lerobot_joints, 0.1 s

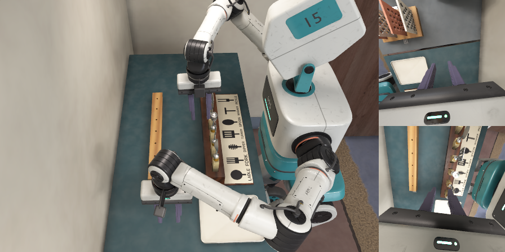R joints 135 8 -104 83 -42 92 -20, 374 12 256, -6 0 -100, -100 0 6, 38. L joints 126 53 -113 88 -69 97 -59, 480 339 179, 0 0 -100, 100 0 0, 40. Torso joints 256. Base. Camera 438 804 1106, -2 -66 -75, -100 3 0
{"right_j1.pos": 135.0, "right_j2.pos": 8.0, "right_j3.pos": -103.7, "right_j4.pos": 82.9, "right_j5.pos": -41.9, "right_j6.pos": 92.0, "right_j7.pos": -20.0, "right_grip.pos": 30, "left_j1.pos": 126.1, "left_j2.pos": 53.2, "left_j3.pos": -113.3, "left_j4.pos": 87.6, "left_j5.pos": -69.4, "left_j6.pos": 97.2, "left_j7.pos": -58.8, "left_grip.pos": 31, "t1.pos": 255.7, "forward.pos": 0.0, "left.pos": 0.0, "turn_left.pos": 0.0}

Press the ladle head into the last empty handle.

{"done": true}
